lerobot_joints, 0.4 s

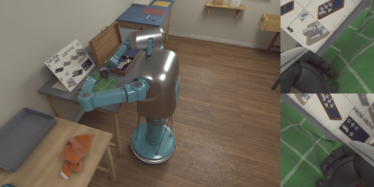R joints 100 33 -106 112 44 -78 99, 537 -125 835, 0 0 -100, 99 -17 0, 18, tips 15 28 124, 23 62 125, 6 61 125. L joints 99 37 -104 102 48 -58 71, 583 135 835, 0 0 -100, -99 17 0, 14, tips 15 -32 124, 24 -61 125, 7 -61 125. Torso joints 225. Base. Camera -146 954 1824, 22 -69 -69, -95 -31 1
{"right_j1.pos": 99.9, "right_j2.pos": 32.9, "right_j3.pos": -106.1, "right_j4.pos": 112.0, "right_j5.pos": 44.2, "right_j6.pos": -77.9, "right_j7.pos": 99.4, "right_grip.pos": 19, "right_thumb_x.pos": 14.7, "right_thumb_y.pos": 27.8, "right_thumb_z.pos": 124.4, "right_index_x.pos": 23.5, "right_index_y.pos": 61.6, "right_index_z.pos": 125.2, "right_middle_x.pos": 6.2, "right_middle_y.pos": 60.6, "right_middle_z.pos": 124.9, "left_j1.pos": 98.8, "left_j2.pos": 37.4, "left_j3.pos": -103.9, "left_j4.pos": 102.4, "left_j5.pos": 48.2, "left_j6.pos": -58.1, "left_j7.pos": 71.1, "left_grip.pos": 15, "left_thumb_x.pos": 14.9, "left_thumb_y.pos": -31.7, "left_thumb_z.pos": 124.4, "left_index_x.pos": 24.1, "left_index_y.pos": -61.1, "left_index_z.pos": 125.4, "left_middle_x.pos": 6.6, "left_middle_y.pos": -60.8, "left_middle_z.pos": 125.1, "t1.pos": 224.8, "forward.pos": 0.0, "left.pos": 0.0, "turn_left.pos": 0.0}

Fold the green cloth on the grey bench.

{"right_j1.pos": 99.7, "right_j2.pos": 33.0, "right_j3.pos": -106.3, "right_j4.pos": 111.9, "right_j5.pos": 43.8, "right_j6.pos": -77.7, "right_j7.pos": 99.4, "right_grip.pos": 5, "right_thumb_x.pos": 14.8, "right_thumb_y.pos": 35.8, "right_thumb_z.pos": 124.5, "right_index_x.pos": 23.5, "right_index_y.pos": 54.3, "right_index_z.pos": 125.3, "right_middle_x.pos": 6.2, "right_middle_y.pos": 54.2, "right_middle_z.pos": 124.9, "left_j1.pos": 98.5, "left_j2.pos": 37.4, "left_j3.pos": -104.0, "left_j4.pos": 102.2, "left_j5.pos": 48.0, "left_j6.pos": -58.0, "left_j7.pos": 71.2, "left_grip.pos": 0, "left_thumb_x.pos": 15.3, "left_thumb_y.pos": -38.7, "left_thumb_z.pos": 124.2, "left_index_x.pos": 24.2, "left_index_y.pos": -53.2, "left_index_z.pos": 125.5, "left_middle_x.pos": 6.6, "left_middle_y.pos": -52.4, "left_middle_z.pos": 125.0, "t1.pos": 224.4, "forward.pos": -0.1, "left.pos": 0.2, "turn_left.pos": 0.0}
